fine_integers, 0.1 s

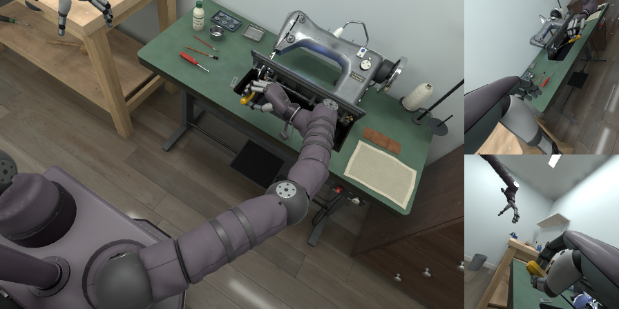R 709 -102 884, -2 80 -60, 19 59 78, 16, tips 15 25 140, 21 56 140, 5 55 140, -13 53 136, -27 53 121. L 519 378 1024, 0 0 -100, -88 48 0, 114, tips 15 25 137, 21 -109 140, 4 -110 141, -13 -110 136, -28 -109 119. Camera 80 -315 1646, 47 16 -87, 53 -84 14
70850,-10249,88426,-2551,-27132,-13500,1606,1459,2454,13978,2111,5598,14049,503,5522,14043,-1321,5251,13584,-2722,5317,12052,51903,37833,102432,-16035,27003,33,11420,1471,2462,13726,2097,-10950,14045,412,-10966,14092,-1278,-11012,13608,-2783,-10944,11902

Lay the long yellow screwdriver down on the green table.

71099,-10208,88423,-2542,-27137,-13505,131,1497,5655,12880,1982,4033,13383,509,4320,13438,-1288,5130,13562,-2724,5359,12055,51901,37821,102437,-16034,27009,23,11420,1472,2474,13787,2092,-10956,14041,417,-10985,14090,-1271,-10975,13581,-2782,-11121,11798
